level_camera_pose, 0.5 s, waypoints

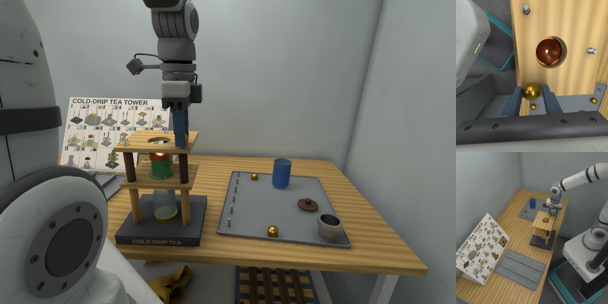R -97 156 480, 0 100 0, -1 0 100, 36. Base. Camera 414, 1 37 93, 100 -2 0
R476539370500600500499500600036 B500500500

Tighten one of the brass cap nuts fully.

R476539370500600500413500549036
